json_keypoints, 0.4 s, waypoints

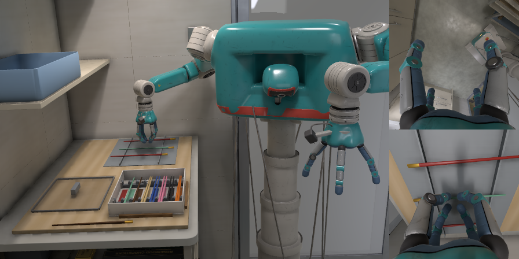R -52 -555 854, 1 0 -100, -50 -87 -1, 20, tips 0 -17 124, 17 0 123, 0 17 123, -16 0 123. L 503 205 1011, 0 0 -100, 0 -100 0, 126, tips 0 73 123, 73 0 123, 0 -73 123, -73 0 123. Base. Camera 1394 208 1387, -89 -34 -29, -35 94 -4
{"right": {"points": [-53.4, -555.1, 973.8, -41.7, -537.6, 854.0, -61.5, -572.0, 853.6], "thumb": [0.0, -16.6, 123.7], "index": [16.7, 0.0, 123.4], "middle": [0.0, 16.5, 123.1], "ring": [-16.4, 0.0, 123.4]}, "left": {"points": [502.9, 204.6, 1130.7, 502.8, 131.5, 1010.7, 502.7, 277.6, 1010.7], "thumb": [0.0, 72.7, 123.1], "index": [72.8, 0.0, 123.1], "middle": [0.0, -72.8, 123.1], "ring": [-72.8, 0.0, 123.1]}, "base": [0.0, 0.0, 0.000]}

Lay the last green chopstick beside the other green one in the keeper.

{"right": {"points": [-65.0, -559.9, 960.8, -54.1, -541.7, 841.0, -72.0, -577.4, 840.6], "thumb": [0.0, -16.7, 123.7], "index": [16.8, 0.0, 123.3], "middle": [0.0, 17.2, 123.1], "ring": [-16.5, 0.0, 123.4]}, "left": {"points": [503.1, 204.5, 1130.6, 502.9, 131.4, 1010.6, 502.8, 277.5, 1010.6]}, "base": [0.0, -0.1, 0.000]}
